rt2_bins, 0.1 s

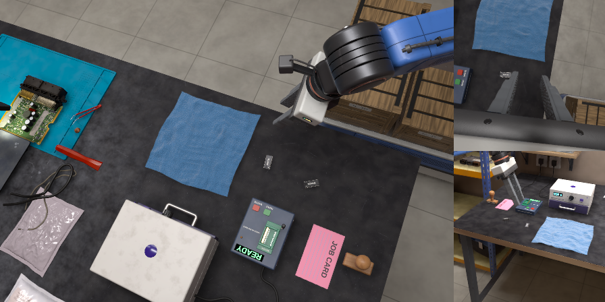R -455 -603 948, -41 -1 -91, -2 100 0, 42. Camera -346 -954 1694, -24 28 -93, 92 37 -13

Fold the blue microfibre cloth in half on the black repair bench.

0 120 113 123 128 137 128 195
